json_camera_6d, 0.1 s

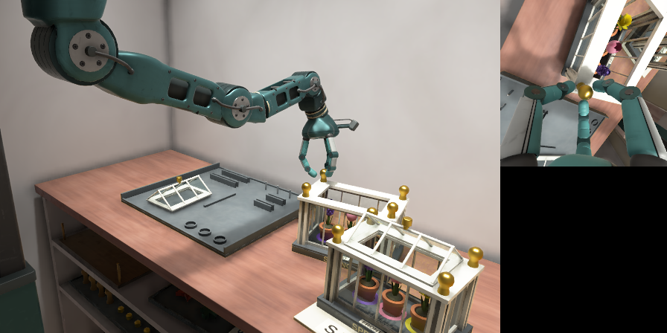R 199 14 1128, 7 100 1, -59 5 -81, 33, tips 0 -24 152, 22 13 153, -21 12 152. Base. Camera 573, 2 -94 -34
{"arm": {"position": [0.199, 0.014, 1.128], "rotation": [0.804, -0.053, -0.592, -0.590, 0.045, -0.806], "gripper": 0.033, "thumb": [0.000, -0.024, 0.152], "index": [0.022, 0.013, 0.153], "middle": [-0.021, 0.012, 0.152]}, "base": [0.000, 0.000, 0.000]}

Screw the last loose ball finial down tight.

{"arm": {"position": [0.201, 0.014, 1.125], "rotation": [0.854, -0.089, -0.512, -0.508, 0.067, -0.859], "gripper": 0.033, "thumb": [0.000, -0.024, 0.152], "index": [0.022, 0.012, 0.152], "middle": [-0.021, 0.012, 0.153]}, "base": [0.000, 0.000, 0.000]}
